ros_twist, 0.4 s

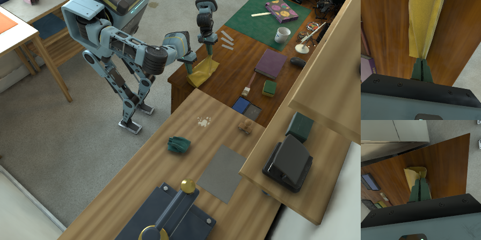R 453 8 811, 34 -7 -94, -92 20 -35, 2. L 497 210 810, 34 -6 -94, -92 19 -35, 3. Base. Camera 792 -906 1827, -20 49 -85, 90 44 4

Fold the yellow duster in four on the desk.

right_twist: {linear: {x: -0.086, y: 0.017, z: -0.087}, angular: {x: -0.10, y: -0.45, z: 0.00}}
right_gripper: {position: 0.000}
left_twist: {linear: {x: -0.087, y: 0.020, z: -0.087}, angular: {x: -0.09, y: -0.45, z: -0.01}}
left_gripper: {position: 0.000}
cmd_vel: {linear: {x: 0.000, y: 0.000}, angular: {z: 0.000}}
